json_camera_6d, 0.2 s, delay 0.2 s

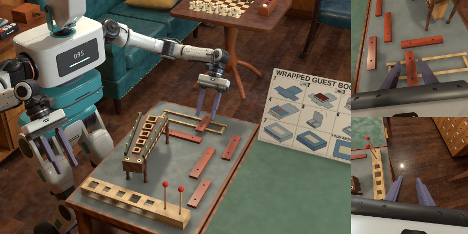R -333 150 1454, 44 90 8, -71 40 -58, 42. L 125 -8 2017, -26 97 -2, -90 -23 36, 54. Base. Camera 1196, -1 -82 -57
{"right": {"position": [-0.333, 0.150, 1.454], "rotation": [0.549, -0.192, -0.813, -0.712, 0.401, -0.576], "gripper": 0.042}, "left": {"position": [0.125, -0.008, 2.017], "rotation": [-0.341, -0.112, -0.933, -0.904, -0.234, 0.358], "gripper": 0.054}, "base": [0.000, 0.000, 0.000]}

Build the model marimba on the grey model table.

{"right": {"position": [-0.332, 0.150, 1.455], "rotation": [0.550, -0.193, -0.813, -0.711, 0.402, -0.577], "gripper": 0.042}, "left": {"position": [0.124, 0.010, 2.031], "rotation": [-0.341, -0.113, -0.933, -0.904, -0.234, 0.358], "gripper": 0.054}, "base": [0.000, 0.000, 0.000]}
